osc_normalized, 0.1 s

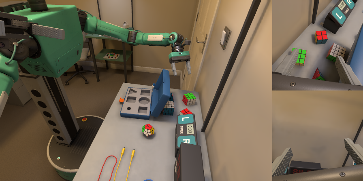R 439 -440 582, 100 -6 -7, -3 -93 36, 110. L 758 121 206, 30 -65 -70, -90 -44 3, 78. Base. Camera 680 -664 660, -19 77 -61, 97 23 -1

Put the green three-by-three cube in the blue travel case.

[0.000, 0.000, 0.000, 0.000, 0.000, 0.000, -1.00, 0.090, 0.007, -0.120, 0.065, 0.027, 0.000, -0.42, 0.000, 0.000, 0.000]
